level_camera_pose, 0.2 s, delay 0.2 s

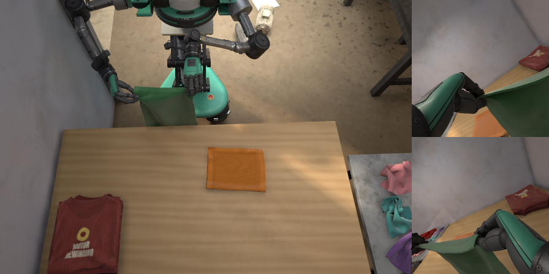R -295 1083 660, 92 33 -23, -21 -9 -97, 0, tips 14 37 125, 22 51 126, 4 50 126, -13 47 122, -28 49 110. L -66 1052 665, 2 83 -56, 0 56 83, 0, tips 16 -39 125, 22 -54 127, 4 -54 127, -13 -47 122, -28 -49 109. Base. Camera 2176, 0 92 40, 100 0 0
R426771415592533477479491403000t500500500i500500500m500500500r500500500l500500500 L483763416502583444500556583000t500500500i500500500m500500500r500500500l500500500 B500500500

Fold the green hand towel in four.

R426774402591533476478490403000t503519493i498490496m501495498r500501500 L483766404501583444499556583000t501481493i498513495m501508496
